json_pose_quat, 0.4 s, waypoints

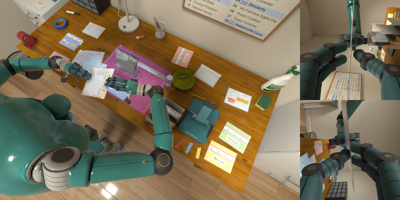R 365 -108 315, -35 94 0, 1 0 100, 0, tips 0 -7 145, 12 6 146, -12 7 146. L 340 4 303, 7 -99 14, 6 -13 -99, 9, tips 0 14 145, 12 -12 147, -12 -12 147. Base. Camera 212 -457 948, 28 20 -94, 54 -84 -1
{"right": {"position": [0.365, -0.108, 0.315], "rotation": [0.130, 0.123, -0.696, -0.696], "gripper": 0.000, "thumb": [0.000, -0.007, 0.145], "index": [0.012, 0.006, 0.146], "middle": [-0.012, 0.007, 0.146]}, "left": {"position": [0.340, 0.004, 0.303], "rotation": [0.046, -0.004, 0.657, -0.752], "gripper": 0.009, "thumb": [0.000, 0.014, 0.145], "index": [0.012, -0.012, 0.147], "middle": [-0.012, -0.012, 0.147]}, "base": [0.000, 0.000, 0.000]}

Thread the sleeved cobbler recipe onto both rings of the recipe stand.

{"right": {"position": [0.366, -0.108, 0.314], "thumb": [0.000, 0.002, 0.142], "index": [0.012, -0.004, 0.141], "middle": [-0.012, -0.001, 0.142]}, "left": {"gripper": 0.000, "thumb": [0.000, 0.005, 0.145], "index": [0.012, -0.005, 0.146], "middle": [-0.012, -0.004, 0.146]}}
